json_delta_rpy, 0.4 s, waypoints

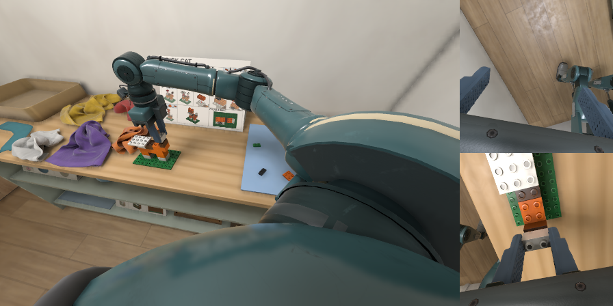R 543 -166 127, 0 0 -100, 58 -82 0, 31. L 336 469 225, 0 0 -100, 0 -100 0, 110. Base. Head -44 46. Camera 87 -56 462, 50 -48 -72, -69 -72 0

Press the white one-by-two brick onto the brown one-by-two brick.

{"right": {"position": {"x": 1.4, "y": 1.4, "z": -10.0}, "grip": 0.00}, "base": {"forward": 0.2, "left": 0.1, "turn_left": 0.0}, "head": {"pan": 0.1, "tilt": 0.0}}
